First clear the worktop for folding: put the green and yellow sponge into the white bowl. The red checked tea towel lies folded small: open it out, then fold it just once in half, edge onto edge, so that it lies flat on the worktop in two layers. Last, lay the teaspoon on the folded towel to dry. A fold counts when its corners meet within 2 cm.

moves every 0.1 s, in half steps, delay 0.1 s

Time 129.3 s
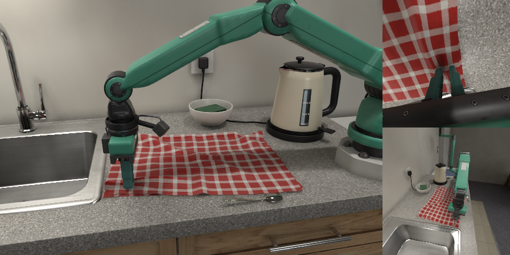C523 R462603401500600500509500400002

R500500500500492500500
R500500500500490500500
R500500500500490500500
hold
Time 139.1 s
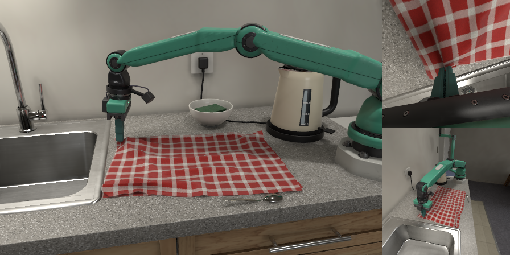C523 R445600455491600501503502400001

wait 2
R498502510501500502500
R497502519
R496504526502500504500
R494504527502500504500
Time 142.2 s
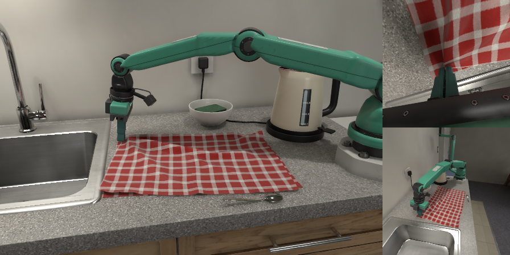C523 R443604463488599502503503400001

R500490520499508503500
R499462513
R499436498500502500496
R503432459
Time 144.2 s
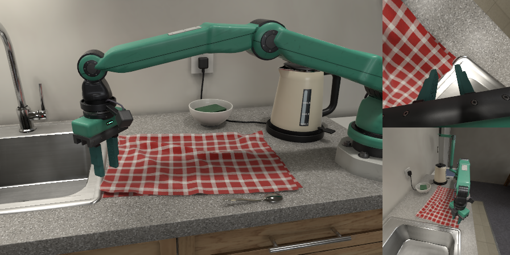C523 R451592398500600500452500412033

R500510496500478500500
R501522488500456500500
R503532483500436500500
R505536482500434500500
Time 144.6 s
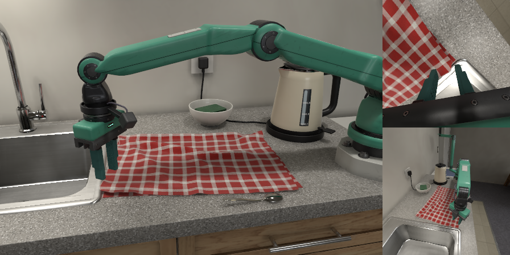C523 R451594397500600500466500406033

R505542487500446500500
R503548492500462500500
R501546497
R499534498500492500500
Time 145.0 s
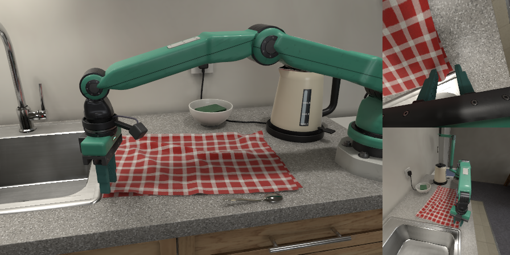C523 R452603394500600500496500400033

R500520500500496500500
R500508504500496500490
R500502509500494500500
R499500513500494500480
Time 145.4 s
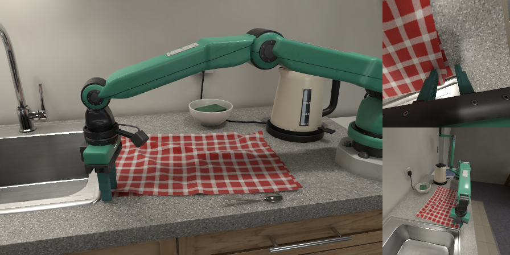C523 R452605395500600500499500400033

R499500513500494500500
R499500513500494500493
R499500513500494500493
R502506510
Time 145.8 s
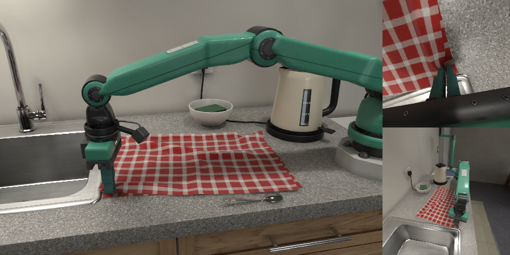C523 R452604397500600500502500400003

R501504506500494500495
hold
R501502502500496500500
hold
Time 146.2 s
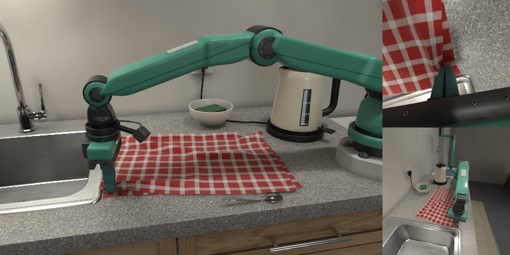C523 R452605398500600500505500400002

hold
hold
R501490497
R500480496
R500480496
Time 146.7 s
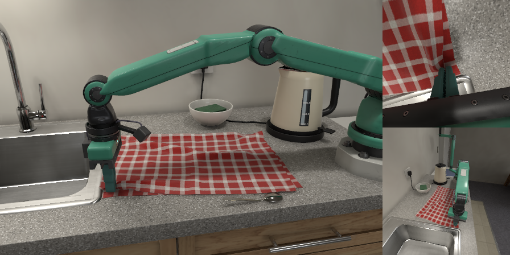C523 R452604398500600500506500400002

hold
hold
R499498498
hold
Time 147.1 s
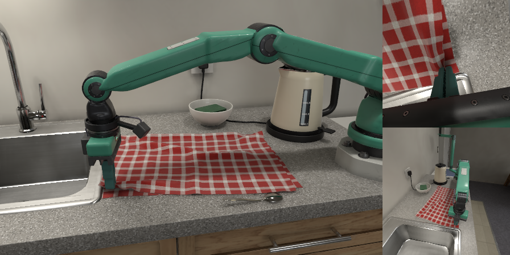C523 R452602397500600500506500400002

hold
hold
R502502490
R503504481
R503510477
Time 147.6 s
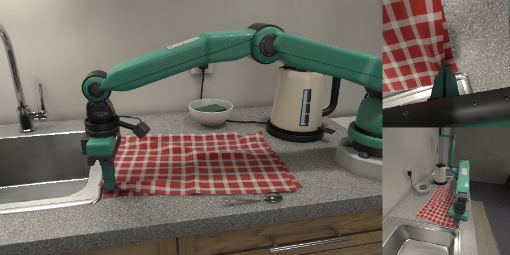C523 R452602397500600500506500400002

R503512481
R501512488
hold
hold
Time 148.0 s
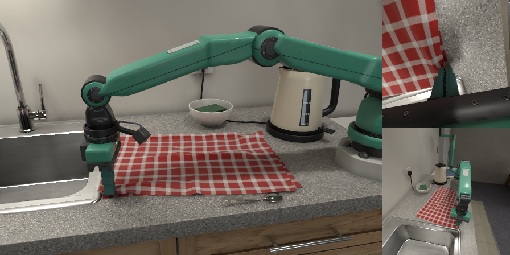C523 R453604394500600500506500400002

hold
R502500495500502500516
R501498488500504500532
R502498479500506500500
R501496478500506500519
